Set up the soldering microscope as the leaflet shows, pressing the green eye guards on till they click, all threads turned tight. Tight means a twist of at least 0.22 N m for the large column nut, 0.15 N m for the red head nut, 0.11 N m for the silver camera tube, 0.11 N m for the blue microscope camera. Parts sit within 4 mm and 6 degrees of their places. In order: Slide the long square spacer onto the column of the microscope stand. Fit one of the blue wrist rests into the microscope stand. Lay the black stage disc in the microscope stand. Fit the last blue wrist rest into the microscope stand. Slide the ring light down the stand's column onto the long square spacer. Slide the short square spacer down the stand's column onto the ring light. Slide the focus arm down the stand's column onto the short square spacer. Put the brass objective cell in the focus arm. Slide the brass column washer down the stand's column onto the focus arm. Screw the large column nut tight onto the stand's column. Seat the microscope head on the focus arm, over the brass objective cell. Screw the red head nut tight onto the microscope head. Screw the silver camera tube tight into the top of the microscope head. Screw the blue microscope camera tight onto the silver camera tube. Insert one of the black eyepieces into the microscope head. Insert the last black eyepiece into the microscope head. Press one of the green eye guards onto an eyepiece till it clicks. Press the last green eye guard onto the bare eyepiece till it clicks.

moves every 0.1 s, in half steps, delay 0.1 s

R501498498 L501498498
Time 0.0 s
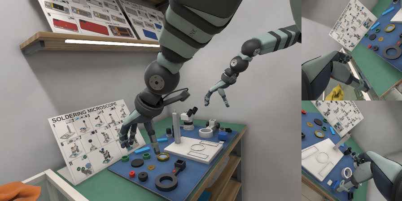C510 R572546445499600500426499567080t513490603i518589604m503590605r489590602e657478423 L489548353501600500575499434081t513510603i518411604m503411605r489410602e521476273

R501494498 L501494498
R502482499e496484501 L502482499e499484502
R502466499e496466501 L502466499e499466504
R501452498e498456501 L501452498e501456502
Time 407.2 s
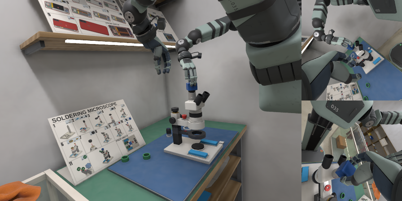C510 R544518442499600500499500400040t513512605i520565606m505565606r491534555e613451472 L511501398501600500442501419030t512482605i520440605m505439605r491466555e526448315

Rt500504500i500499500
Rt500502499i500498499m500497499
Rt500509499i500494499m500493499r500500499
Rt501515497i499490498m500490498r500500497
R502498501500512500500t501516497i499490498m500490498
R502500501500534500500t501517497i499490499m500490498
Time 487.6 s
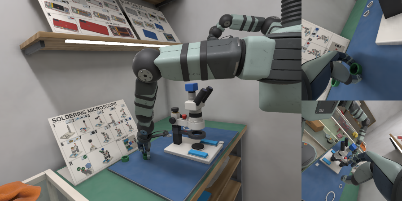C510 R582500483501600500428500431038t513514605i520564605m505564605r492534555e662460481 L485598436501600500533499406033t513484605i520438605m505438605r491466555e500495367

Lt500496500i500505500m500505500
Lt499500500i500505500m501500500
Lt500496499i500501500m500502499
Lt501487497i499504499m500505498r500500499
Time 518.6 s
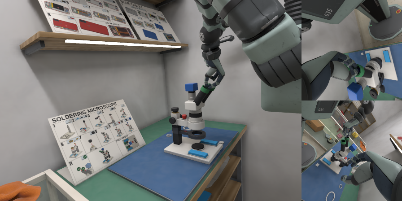C510 R582501483501600500428500431038t513514605i520564605m505564605r492534555e662459481 L556521423456582535410459483001t514465602i519451604m505451603r492466553e528439347

L518472481t499524503i501481501m500481502
L521472478r500500502
L512484484
hold
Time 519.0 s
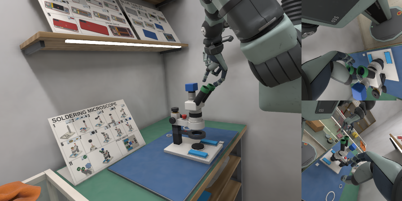C510 R583500482500600500428500431038t513514605i520564605m505564605r492534555e662459481 L560516420456582536410460483043t513488605i520433605m505432605r492466555e530438343

hold
hold
hold
hold
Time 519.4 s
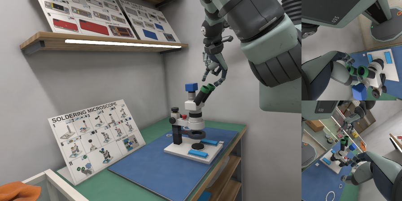C510 R582500483501600500428500431038t513514605i520564605m505564605r492534555e662459481 L559516421456583535410460483044t512489605i520432605m505432605r492466555e530438343

L504498493
hold
hold
hold
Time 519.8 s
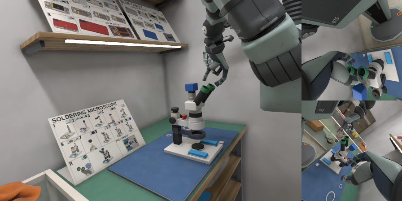C510 R582500483501600500428500431038t513514605i520564605m505564605r492534555e662459481 L559516420456583535410460483044t512489605i520432605m505432605r492466555e530438343

hold
L508484490e492504494
L512468482499498498500e488508485
L500460475496488493500e487510472
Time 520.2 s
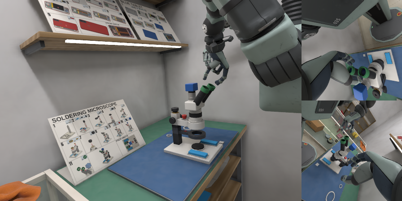C510 R582500483501600500428500431038t513514605i520564605m505564605r492534555e662459481 L560513419457583535410460482044t512489605i520432605m505432605r492466556e529439341

L480458470491478488500
L456468472490472484500
L440480476489470480500
L431490481491468480500
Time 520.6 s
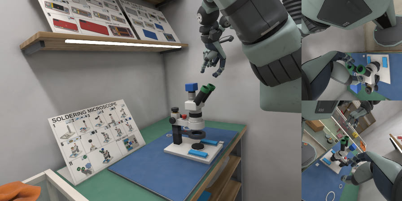C510 R582500483500600500428500431038t513514605i520564605m505564605r492534555e662459481 L552506413461590521410469468044t512489605i520432605m505432605r492466556e525442333

L428496484491468480500
L428498484491470480500
L430498485493470481500
L430498485495470481500
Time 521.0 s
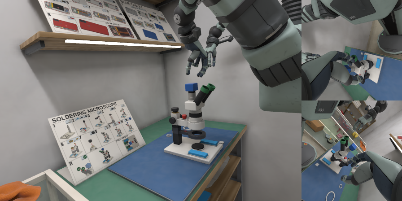C510 R582500483501600500428500431038t513514605i520564605m505564605r492534555e662459481 L535506409474596506417481447044t512489605i520432605m505432605r492466556e520448327

L430496483497468480500
L429494479496468478500
L430492477499470480500
L435486473501470479500
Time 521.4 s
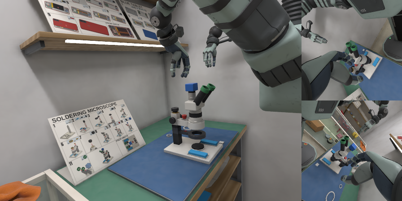C510 R582500483501600500428500431038t513514605i520564605m505564605r492534555e662459481 L522506405488599500428491431044t512489605i520432605m505432605r492466556e516454321

L441480470501470479500
L450478467500476485500
L465480470502484491500e497514482
L485486481501492496500
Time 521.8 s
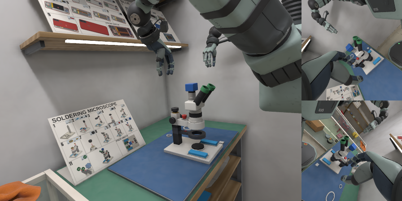C510 R582500483501600500428500431038t513514605i520564605m505564605r492534555e662459481 L511502399500600500441500420044t512489605i520432605m505432605r492466556e516458316

L496494493
hold
hold
hold
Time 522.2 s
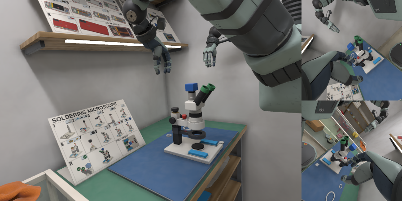C510 R582500483501600500428500431038t513514605i520564605m505564605r492534555e662459481 L510501399501600500441500419044t512489605i520432605m505432605r492466556e516458315

hold
hold
L502498499
hold
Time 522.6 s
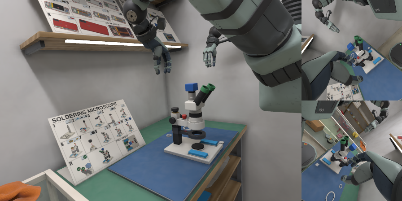C510 R582500483501600500428500431038t513514605i520564605m505564605r492534555e662459481 L510501399501600500441500419044t512489605i520432605m505432605r492466556e516458315

hold
hold
hold
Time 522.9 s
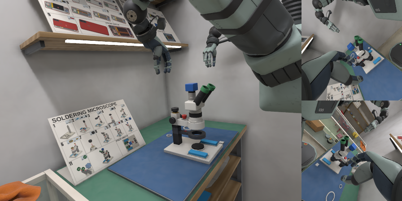C510 R582500483501600500428500431038t513514605i520564605m505564605r492534555e662459481 L510501399501600500441500419044t512489605i520432605m505432605r492466556e516458316

hold
hold
hold
hold
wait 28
done
